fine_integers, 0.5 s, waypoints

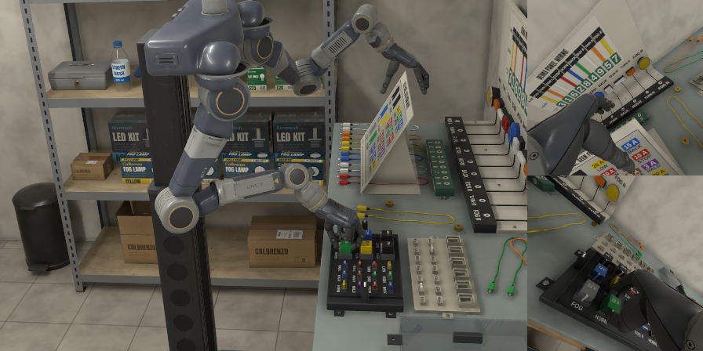R 351 -119 49, 7 0 -100, 100 -2 7, 26, tips 14 26 124, 23 67 125, 6 67 125, -10 43 56, -22 42 51. L 510 302 322, 0 0 -100, -100 0 0, 96, tips 15 12 123, 21 -106 124, 4 -106 125, -13 -107 122, -28 -104 102. Base. Camera 406 -1758 1035, -14 89 -43, 99 13 -5
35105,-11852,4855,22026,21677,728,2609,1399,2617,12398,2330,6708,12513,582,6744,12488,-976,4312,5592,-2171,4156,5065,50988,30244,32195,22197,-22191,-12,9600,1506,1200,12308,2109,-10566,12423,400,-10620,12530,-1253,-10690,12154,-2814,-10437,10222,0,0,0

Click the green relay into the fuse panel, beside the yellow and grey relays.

35122,-11969,7629,22045,21688,683,4208,1406,1776,12415,2335,7398,12527,585,7525,12503,-976,4312,5992,-2171,3956,5565,51003,30197,32239,22209,-22200,-12,9600,1506,1200,12308,2109,-10567,12423,399,-10620,12530,-1253,-10690,12154,-2814,-10437,10222,7,-2,1
